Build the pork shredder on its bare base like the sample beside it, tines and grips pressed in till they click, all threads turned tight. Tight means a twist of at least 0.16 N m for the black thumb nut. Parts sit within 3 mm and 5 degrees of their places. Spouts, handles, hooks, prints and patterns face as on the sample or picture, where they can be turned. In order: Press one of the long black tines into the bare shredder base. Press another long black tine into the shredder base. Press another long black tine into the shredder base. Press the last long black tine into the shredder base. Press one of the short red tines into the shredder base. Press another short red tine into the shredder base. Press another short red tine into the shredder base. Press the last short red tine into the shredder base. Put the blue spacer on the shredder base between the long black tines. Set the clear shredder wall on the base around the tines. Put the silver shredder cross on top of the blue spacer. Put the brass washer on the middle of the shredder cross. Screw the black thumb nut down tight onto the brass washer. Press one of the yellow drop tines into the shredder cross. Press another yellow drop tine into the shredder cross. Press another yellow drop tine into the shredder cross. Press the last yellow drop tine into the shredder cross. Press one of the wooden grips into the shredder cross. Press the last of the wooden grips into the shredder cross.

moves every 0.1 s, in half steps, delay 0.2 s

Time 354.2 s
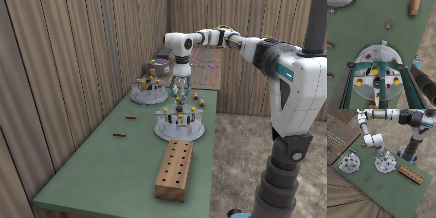C527 R521626519500600500586500449009t500490697i489492692m508502696e581559583

Rt500496504
Rt500504500
Rt500506500
Rt500507499
Rt500503499i514508504m496496498
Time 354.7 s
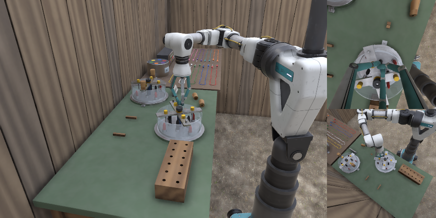C527 R521626519500600500586500449005t500490700i492495695m498507701e581559583

Rt500496499i519510505m492499499
Rt500490499i523512504m488501498
Rt500488499i522512504m489502499
Rm492504500
hold
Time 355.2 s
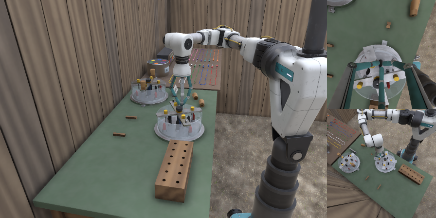C527 R521626519500600500586500449017t500484700i511507699m487507699e581559583

hold
hold
hold
R501490498
R503482499
R502474496
